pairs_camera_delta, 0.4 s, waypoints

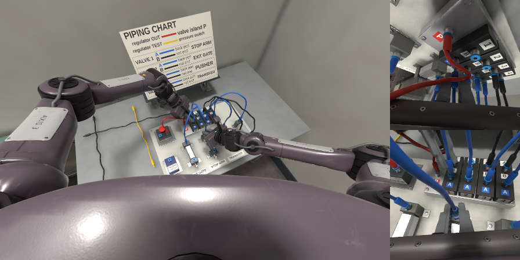R 55 11 723, -45 -15 88, 77 -56 30, 11. L -16 -60 746, 60 56 58, 35 -83 44, 11. Base. Head 0 62. Camera 1564, 0 -47 -88

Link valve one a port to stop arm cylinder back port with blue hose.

R: position x=+0 y=+1 z=+2 rotation rx=-0.1 ry=+0.2 rz=-0.1 grip=-11 | L: position x=-2 y=+0 z=-2 rotation rx=+0.0 ry=+0.1 rz=+0.0 grip=-11 | base forward=+0 left=+0 turn_left=+0.0 | head pan=-0.1 tilt=+0.0
